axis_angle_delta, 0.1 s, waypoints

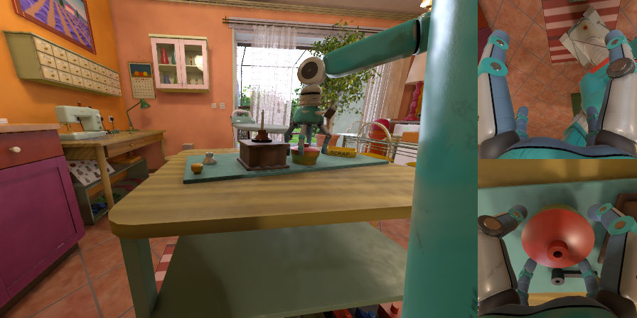R 347 -559 836, 0 -1 -100, 98 21 0, 91, tips 0 -53 123, 53 0 123, 0 51 123, -51 0 123. L 411 84 1206, 0 0 -100, 0 -100 0, 126, tips 0 73 123, 73 0 123, 0 -73 123, -73 0 123. Base. Head -45 14. Camera 145 -66 925, 69 -69 -24, -71 -71 0

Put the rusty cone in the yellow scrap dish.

right position: 0.1 0.1 3.5; rotation: 0.71 0.09 -0.70 0.4; gripper: 10.2; thumb: 0.0 -0.5 0.0; index: 0.6 0.0 0.0; middle: 0.0 0.6 0.0; ring: -0.7 0.0 0.0
left position: -0.1 0.0 0.0
base: 0.0 0.0 0.0
head: 0.8 -0.4
